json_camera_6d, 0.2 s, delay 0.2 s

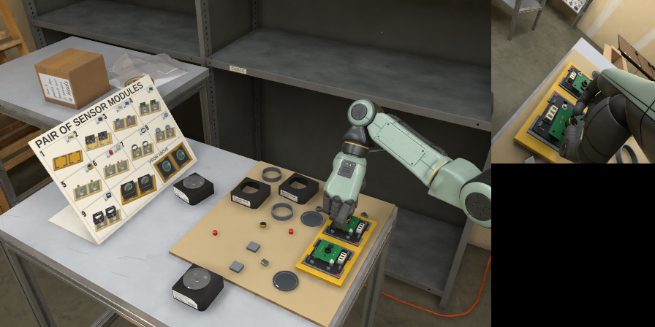R 247 140 1147, 3 81 58, -52 51 -69, 10, tips 22 36 129, 23 77 130, 8 53 89, -13 48 80. Base. Camera 829, -3 -82 -58
{"arm": {"position": [0.247, 0.140, 1.147], "rotation": [0.856, 0.279, -0.435, -0.516, 0.510, -0.688], "gripper": 0.010, "thumb": [0.022, 0.036, 0.129], "index": [0.023, 0.077, 0.130], "middle": [0.008, 0.053, 0.089], "ring": [-0.013, 0.048, 0.080]}, "base": [0.000, 0.000, 0.000]}

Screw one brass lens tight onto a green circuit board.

{"arm": {"position": [0.247, 0.141, 1.147], "rotation": [0.851, 0.277, -0.446, -0.524, 0.509, -0.683], "gripper": 0.003, "thumb": [0.022, 0.040, 0.129], "index": [0.025, 0.072, 0.130], "middle": [0.008, 0.052, 0.089], "ring": [-0.013, 0.048, 0.079]}, "base": [0.000, 0.000, 0.000]}
